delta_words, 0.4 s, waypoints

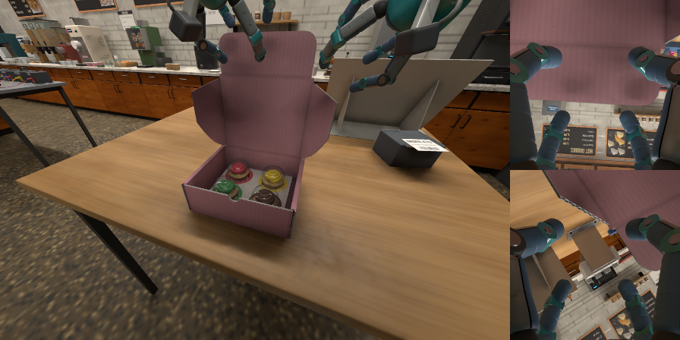R 143 13 308, -26 63 73, -27 -77 58, 70, tips 0 -42 123, 41 0 123, 0 41 123, -42 0 123. L -18 -16 342, 31 63 71, -79 59 -18, 75, tips 0 44 123, 44 0 123, 0 -44 124, -44 0 123. Base. Head 5 36. Camera 1151, 0 58 81, 100 0 0

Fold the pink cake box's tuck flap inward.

R right 21 down 14 away 19 tipaway 2 ccw 13 tipleft 12 open 1t500501500i500500500m500500500r499500500 L right 20 up 8 near 3 tipaway 3 tipleft 3 open 1t500500500i501500500m500499500r499500500 B500500500
